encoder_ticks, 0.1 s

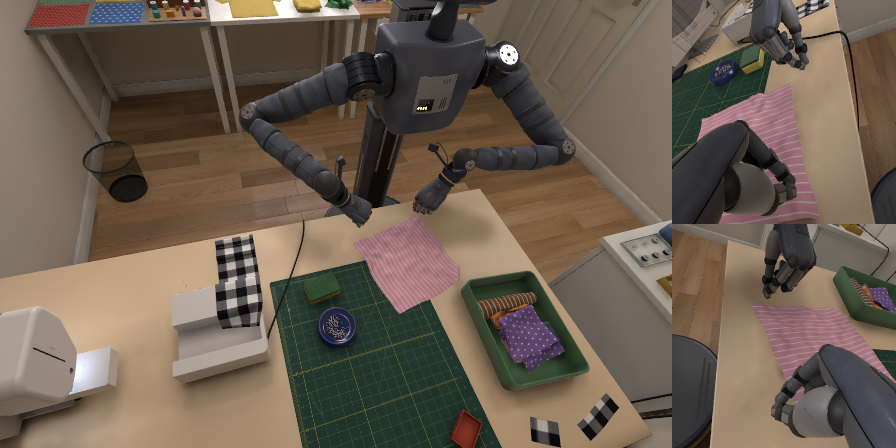R joints -29 64 6 129 87 -61 -33, 285 -257 817, -22 10 -97, 49 87 -2, 0, tips 15 45 124, 16 57 125, 7 44 67, -10 41 60, -22 40 54. L joints 59 30 -96 128 38 -58 44, 296 -45 816, -13 -4 -99, -45 89 2, 0, tips 13 -41 125, 17 -51 125, 7 -45 65, -10 -42 58, -22 -41 52. Torso joints 674. Base. Camera 874 -573 1677, -54 23 -81, 28 96 8
1717,2776,2115,3512,3036,1351,1675,0,15,45,124,16,57,125,7,44,67,-10,41,60,-22,40,54,2722,2387,952,3503,2479,1393,2551,0,13,-41,125,17,-51,125,7,-45,65,-10,-42,58,-22,-41,52,674,0,0,2048

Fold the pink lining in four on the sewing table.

1719,2772,2108,3508,3031,1353,1671,0,16,47,123,16,54,124,6,43,68,-10,41,60,-22,40,55,2718,2387,949,3498,2474,1398,2549,0,16,-49,123,18,-46,123,7,-44,68,-10,-41,60,-21,-40,54,699,0,0,2048
